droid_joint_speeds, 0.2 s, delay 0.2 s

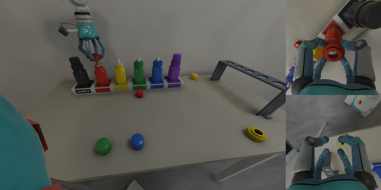R joints 70 67 -63 110 89 -90 -17, 441 -283 246, 2 0 -100, 27 96 0, 33, tips 0 -23 123, 23 0 123, 0 23 123, -23 0 123. L joints 30 92 -38 99 -88 80 150, 381 535 198, -1 0 -100, -69 72 1, 44, tips 0 29 122, 29 0 122, 0 -29 122, -29 0 122. Torso joints 490. Base. Head 38 38. Camera 144 53 336, 62 48 -62, 61 -79 0

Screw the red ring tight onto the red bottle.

[0.00, 0.00, 0.00, 0.00, 0.00, 0.00, 0.00, 0.74, 0.000, 0.000, 0.000, 0.000, 0.000, 0.000, 0.000, 0.000, 0.000, 0.000, 0.000, 0.000, -0.05, -0.10, -0.05, -0.05, -0.10, -0.09, 0.00, 0.77, 0.000, 0.000, 0.000, 0.000, 0.000, 0.000, 0.000, 0.000, 0.000, 0.000, 0.000, 0.000, 0.000, 0.000, 0.000, 0.00, 0.00, 0.00]
